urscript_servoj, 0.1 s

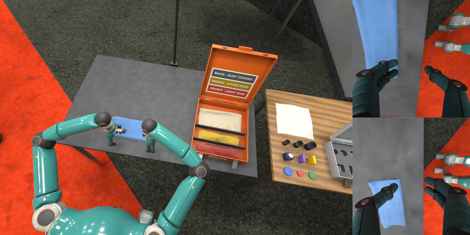R joints 129 58 -69 94 105 -103 -113, 522 -106 140, -1 -1 -100, -100 -1 1, 56, tips 0 -37 145, 12 36 147, -12 36 146. L joints 127 58 -67 95 -75 103 -111, 516 108 139, -1 -1 -100, -100 -1 1, 55, tips 0 37 145, 12 -36 147, -12 -36 147. Torso joints 317. Base. Camera 200 -250 1124, 46 4 -89, 18 -98 5
servoj([2.2489, 1.0048, -1.2071, 1.6320, 1.8354, -1.7896, -1.9722]) # right
rq_move(143) # right
set_thumb([0.000, -0.037, 0.145]) # right
set_index([0.012, 0.036, 0.147]) # right
set_middle([-0.012, 0.036, 0.146]) # right
servoj([2.2154, 1.0186, -1.1612, 1.6663, -1.3117, 1.7925, -1.9361]) # left
rq_move(144) # left
set_thumb([0.000, 0.037, 0.145]) # left
set_index([0.012, -0.036, 0.147]) # left
set_middle([-0.012, -0.036, 0.147]) # left
set_torso([0.317])
set_base([0.000, 0.000, 0.0000])

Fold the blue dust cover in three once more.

servoj([2.2482, 1.0058, -1.2069, 1.6319, 1.8353, -1.7893, -1.9734]) # right
rq_move(142) # right
set_index([0.012, 0.036, 0.146]) # right
servoj([2.2159, 1.0171, -1.1617, 1.6649, -1.3120, 1.7929, -1.9360]) # left
rq_move(143) # left
set_base([-0.009, 0.019, -0.0012])
